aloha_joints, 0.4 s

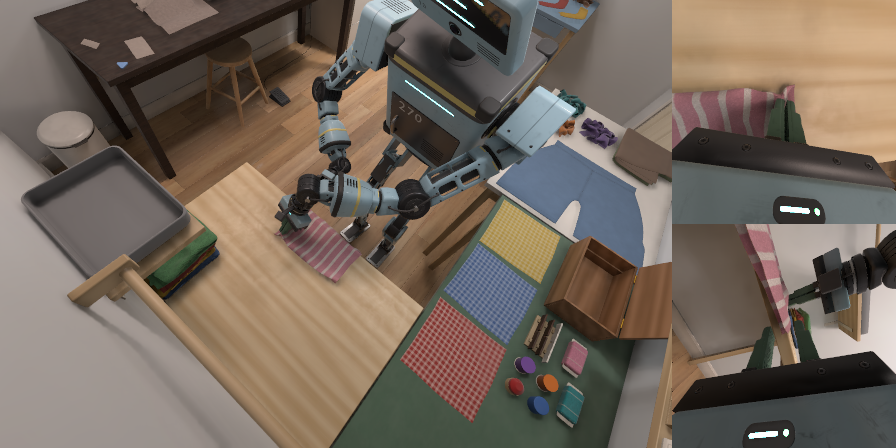R joints 27 36 -66 97 -93 -54 32, 424 -140 756, 97 23 5, -5 -2 100, 30. L joints 69 -16 -50 53 13 -76 39, 583 -107 780, 37 -11 -92, -20 -98 3, 2. Torso joints 441. Base. Camera 879 252 1709, -42 -24 -87, -70 70 14
[1.204, -0.277, -0.870, 0.920, 0.232, -1.323, 0.679, 0.02, 0.468, 0.620, -1.154, 1.700, -1.624, -0.947, 0.554, 0.27, 0.441, 0.000, 0.000, 0.000]

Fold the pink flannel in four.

[1.204, -0.277, -0.870, 0.920, 0.232, -1.323, 0.678, 0.00, 0.510, 0.572, -1.180, 1.574, -1.764, -1.024, 0.700, 0.27, 0.441, 0.000, 0.000, 0.000]
